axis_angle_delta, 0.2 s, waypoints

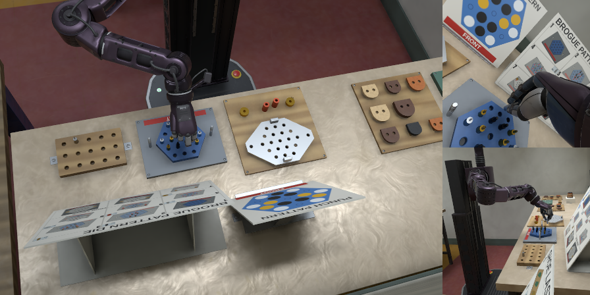R 496 -215 901, 9 -1 -100, 99 -8 9, 2, tips 13 31 104, 20 43 105, 5 46 105, -8 35 48, -18 34 43. Base. Camera 964 -362 1908, -38 20 -90, 29 95 9

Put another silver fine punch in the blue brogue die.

position: 0.7 1.5 -3.5; rotation: 0.13 -0.10 0.99 2.4; gripper: 0.0; thumb: 0.0 0.7 -0.3; index: 0.0 -0.2 -0.1; middle: 0.0 -0.6 -0.3; ring: 0.0 0.1 -0.1; little: 0.0 0.0 0.0
base: 0.0 0.0 0.0
